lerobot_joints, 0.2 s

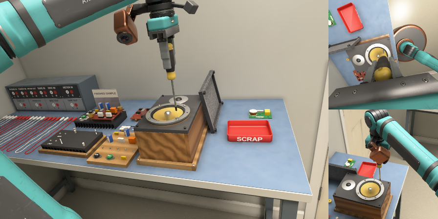R joints 34 -21 98 -1 103 -123, 354 -201 332, -1 0 -100, -100 2 1, 32. Camera -232 -413 476, 84 36 -42, 33 -93 -15
{"j1.pos": 34.1, "j2.pos": -20.8, "j3.pos": 98.1, "j4.pos": -0.6, "j5.pos": 103.1, "j6.pos": -123.3, "grip.pos": 29}

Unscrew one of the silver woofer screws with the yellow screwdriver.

{"j1.pos": 33.1, "j2.pos": -19.7, "j3.pos": 97.0, "j4.pos": -0.4, "j5.pos": 102.8, "j6.pos": -87.9, "grip.pos": 21}
